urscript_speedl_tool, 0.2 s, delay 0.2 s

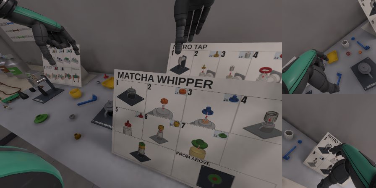R 107 72 303, 0 100 0, 36 0 93, 96, tips 15 -12 123, 21 106 124, 4 106 125, -13 107 122, -28 104 102. L -279 86 344, 0 100 0, -36 0 -93, 55, tips 15 1 124, 16 -94 125, 6 -43 74, -10 -40 66, -21 -39 60. Base. Head 22 27. Camera 1203, -6 64 77, 100 9 0

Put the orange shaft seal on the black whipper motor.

speedl(in_tool([0.000, 0.000, 0.000, 0.00, 0.00, 0.00]), a=5) # right
rq_move(0) # right
set_thumb([0.000, 0.000, 0.000]) # right
set_index([0.000, 0.000, 0.000]) # right
set_middle([0.000, 0.000, 0.000]) # right
set_ring([0.000, 0.000, 0.000]) # right
set_little([0.000, 0.000, 0.000]) # right
speedl(in_tool([0.127, -0.164, 0.131, 0.00, 0.00, 0.00]), a=5) # left
rq_move(179) # left
set_thumb([0.003, -0.033, -0.039]) # left
set_index([0.005, 0.032, -0.015]) # left
set_middle([0.000, 0.000, 0.000]) # left
set_ring([0.000, 0.000, 0.000]) # left
set_little([0.000, 0.000, 0.000]) # left
set_base([0.000, 0.000, 0.00])
set_head([0.00, 0.00])
